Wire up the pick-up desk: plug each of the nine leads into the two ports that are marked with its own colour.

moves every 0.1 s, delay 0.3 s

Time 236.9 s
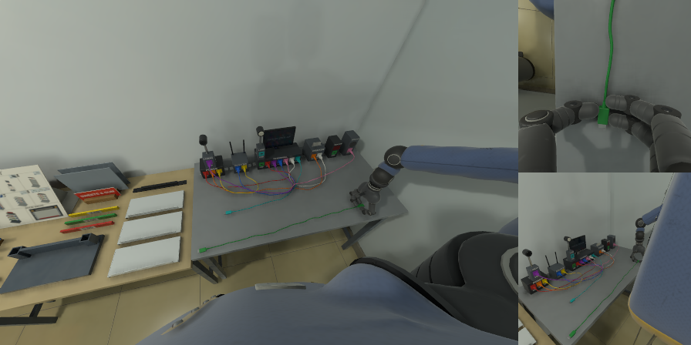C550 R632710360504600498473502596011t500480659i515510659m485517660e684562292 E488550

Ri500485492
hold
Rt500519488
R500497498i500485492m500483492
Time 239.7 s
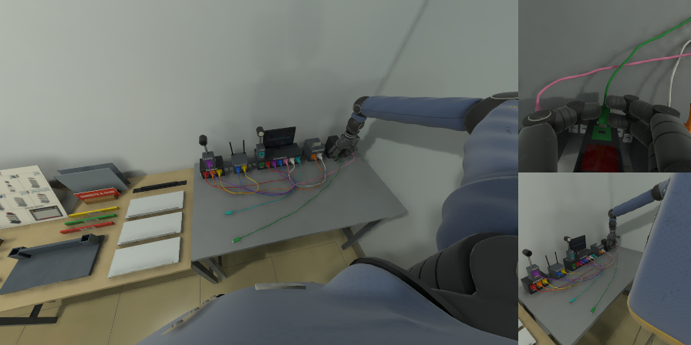C550 R624698440501600503403502477007t500484658i515510659m485516660e652564342 E488550

hold
hold
R499498502498500500500
R498498504497501500500
R497498506497501500500
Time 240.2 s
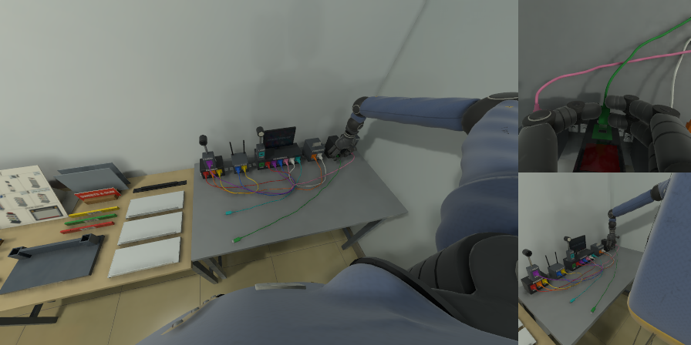C550 R624699440501600504403502477007t500484658i515510659m485516660e651564342 E488550

R498498505
R497498505
R498498505
R498498506
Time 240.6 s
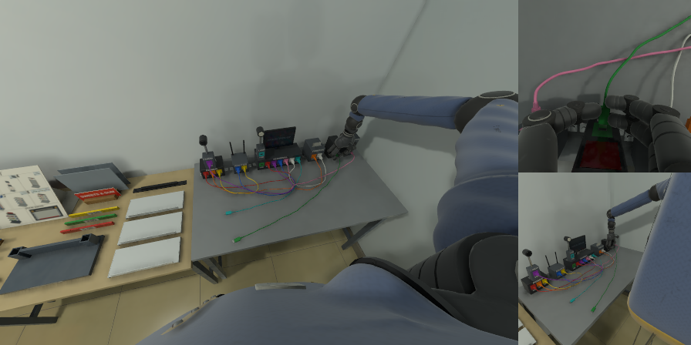C550 R624699442501600501403501478007t500484658i515510659m485516660e648565345 E488550

R497498508
R497498509
R497498508
R497497507
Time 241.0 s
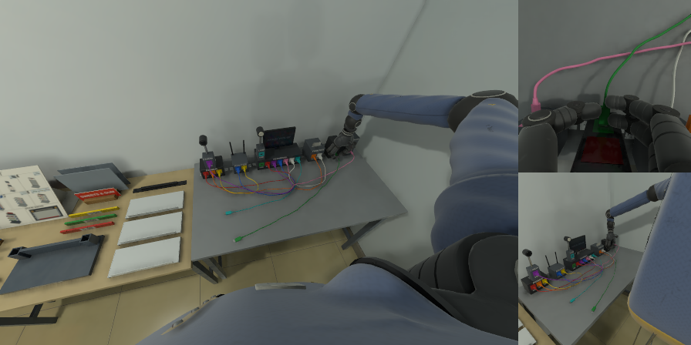C550 R623699444501600500403501478007t500484658i515510659m485516660e645566348 E488550

hold
hold
R498497503t500520487i500483490e495499504
R499497499t500516490i500488493m500485493
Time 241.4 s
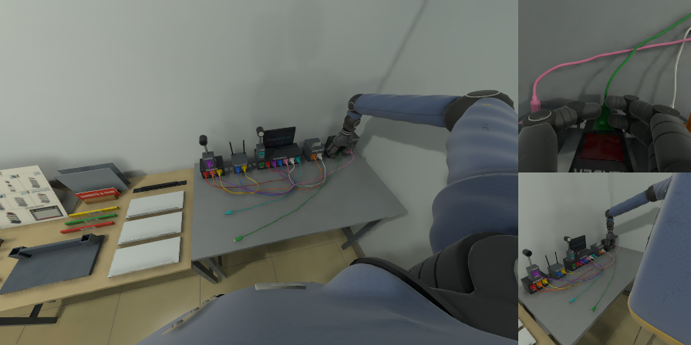C550 R623699446501600500403501478007t500484658i515510660m485516660e644566350 E488550

R499497499t500505496i500499497m500495497
Rt500495501i500510500m500504500
Rt500493501i500512500m500506500
Rt500493501i500512501m500506500
